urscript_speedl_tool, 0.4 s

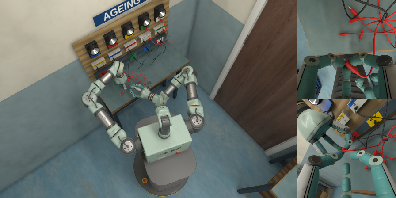R -169 1339 775, -88 0 48, 11 97 21, 21, tips 0 -19 147, 16 9 147, -16 9 147. L -244 1348 796, 0 100 -1, 49 1 87, 10, tips 0 16 132, 10 -6 131, -9 -5 131. Base. Camera 2298, -3 89 45, 100 3 0

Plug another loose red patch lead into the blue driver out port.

speedl(in_tool([0.001, 0.000, -0.001, 0.00, 0.00, 0.00]), a=5) # right
rq_move(216) # right
set_thumb([0.000, 0.000, 0.000]) # right
set_index([0.000, 0.000, 0.000]) # right
set_middle([0.000, 0.000, 0.000]) # right
speedl(in_tool([0.003, 0.015, -0.004, 0.00, -0.01, 0.12]), a=5) # left
rq_move(255) # left
set_thumb([0.000, 0.000, 0.000]) # left
set_index([0.000, 0.000, 0.000]) # left
set_middle([0.000, 0.000, 0.000]) # left
set_base([0.000, 0.000, 0.000])
